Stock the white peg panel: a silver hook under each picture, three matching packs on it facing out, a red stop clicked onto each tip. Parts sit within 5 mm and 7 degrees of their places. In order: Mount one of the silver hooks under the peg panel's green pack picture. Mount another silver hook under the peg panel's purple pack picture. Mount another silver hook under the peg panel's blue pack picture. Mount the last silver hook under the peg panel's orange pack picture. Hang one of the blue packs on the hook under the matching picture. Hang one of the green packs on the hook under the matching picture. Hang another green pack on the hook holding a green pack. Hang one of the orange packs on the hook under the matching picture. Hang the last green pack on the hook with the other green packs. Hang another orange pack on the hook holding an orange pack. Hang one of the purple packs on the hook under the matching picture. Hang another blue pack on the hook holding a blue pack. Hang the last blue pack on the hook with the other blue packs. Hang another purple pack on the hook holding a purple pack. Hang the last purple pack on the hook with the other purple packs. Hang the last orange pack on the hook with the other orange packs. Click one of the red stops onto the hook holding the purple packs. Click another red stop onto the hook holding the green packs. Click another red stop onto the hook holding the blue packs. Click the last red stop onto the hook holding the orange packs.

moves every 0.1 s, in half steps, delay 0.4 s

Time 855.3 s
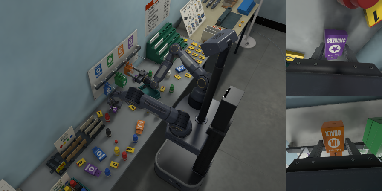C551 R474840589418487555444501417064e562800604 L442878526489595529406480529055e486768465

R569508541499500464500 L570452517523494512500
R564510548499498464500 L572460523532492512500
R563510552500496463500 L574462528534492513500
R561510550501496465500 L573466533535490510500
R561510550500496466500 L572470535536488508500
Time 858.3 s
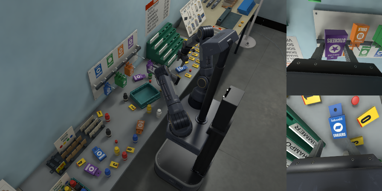C551 R580866638487599509540513409064e603746585 L510841602414489550450499413055e530787529

hold
R502498496500500500500
hold
L499498498
hold
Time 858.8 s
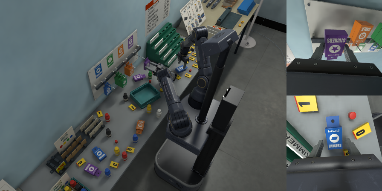C551 R585873638500600500551500414064e596752591 L504840607410476535462505407055e535800534

R497498497
hold
R499498496
hold
hold
hold
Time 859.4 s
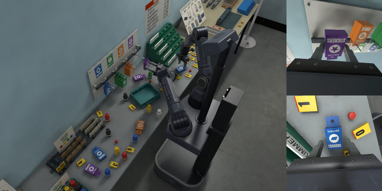C551 R584873638500600500550500414064e596752591 L504840608410476536462505408055e535799534

R500502497 L493496501
R500508497e502506509 L484496506
R500516497e500512513 L482496507498500501500
R502522499 L485498507
R499526498 L487496506
R500526497 L484496506
